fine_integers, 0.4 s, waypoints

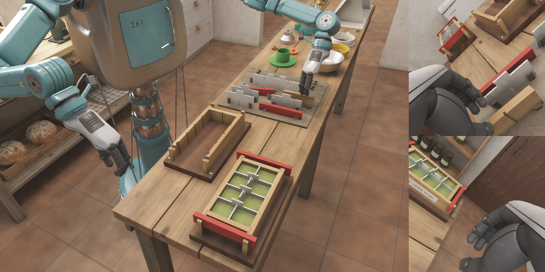R 538 -407 1002, 0 0 -100, 99 15 0, 22, tips 15 28 125, 24 66 126, 7 65 125. L 583 311 883, 0 0 -100, -29 96 0, 23, tips 15 -28 124, 24 -66 125, 7 -65 126. Base. Camera 1052 -586 1479, -58 51 -63, 69 72 -6
53780,-40742,100165,20448,23811,34,2202,1532,2822,12460,2379,6578,12565,705,6472,12478,58329,31100,88346,4664,-31041,21,2255,1500,-2800,12412,2375,-6584,12542,685,-6527,12560,0,0,0

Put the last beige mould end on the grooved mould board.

53795,-40753,100153,20449,23811,34,2208,1536,2791,12459,2377,6584,12563,703,6479,12475,58307,31068,84656,4672,-31047,24,2324,1486,-2715,12462,2333,-6640,12589,686,-6547,12515,-1,-8,1
